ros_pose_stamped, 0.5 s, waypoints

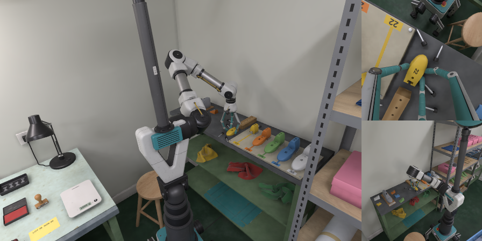R 208 -534 5, 0 0 -100, 99 12 0, 37, tips 0 -45 199, 12 8 200, -12 8 201. Base. Camera -764 304 813, 78 -39 -49, -49 -87 -9
pose: {position: {x: 0.2085, y: -0.5337, z: 0.0052}, orientation: {x: -0.663, y: -0.748, z: 0.002, w: 0.001}}
gripper: {position: 0.0366}
thumb: {thumb_x: 0.0000, thumb_y: -0.0447, thumb_z: 0.1994}
index: {index_x: 0.0120, index_y: 0.0084, index_z: 0.2004}
middle: {middle_x: -0.0121, middle_y: 0.0084, middle_z: 0.2006}
base: {forward: 0.0000, left: 0.0000, turn_left: 0.000}

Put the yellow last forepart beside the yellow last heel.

pose: {position: {x: 0.1882, y: -0.5392, z: 0.0264}, orientation: {x: -0.663, y: -0.748, z: -0.004, w: 0.001}}
gripper: {position: 0.0216}
thumb: {thumb_x: 0.0000, thumb_y: -0.0240, thumb_z: 0.1965}
index: {index_x: 0.0019, index_y: -0.0029, index_z: 0.1957}
middle: {middle_x: -0.0014, middle_y: -0.0047, middle_z: 0.1952}
base: {forward: 0.0000, left: -0.0001, turn_left: 0.000}
